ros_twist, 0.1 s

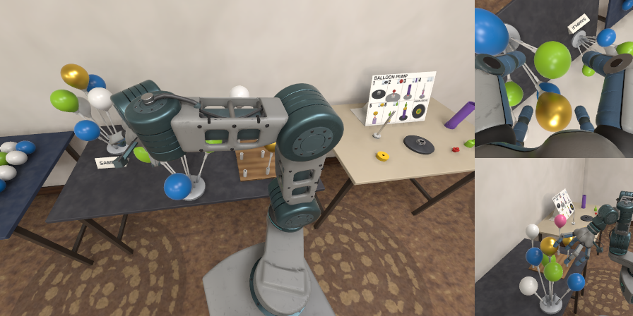R 491 234 1180, 63 17 -76, 77 -2 63, 121, tips 0 -70 158, 70 0 158, 0 70 158, -69 0 158. Base. Camera 13 136 1564, 62 -23 -75, -34 -94 0

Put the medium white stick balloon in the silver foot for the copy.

twist: {linear: {x: 0.021, y: -0.201, z: 0.102}, angular: {x: 0.25, y: -0.11, z: -0.07}}
gripper: {position: 0.121}
thumb: {thumb_x: 0.000, thumb_y: 0.000, thumb_z: 0.000}
index: {index_x: 0.000, index_y: 0.000, index_z: 0.000}
middle: {middle_x: 0.000, middle_y: 0.000, middle_z: 0.000}
ring: {ring_x: 0.000, ring_y: 0.000, ring_z: 0.000}
cmd_vel: {linear: {x: 0.000, y: 0.000}, angular: {z: 0.00}}
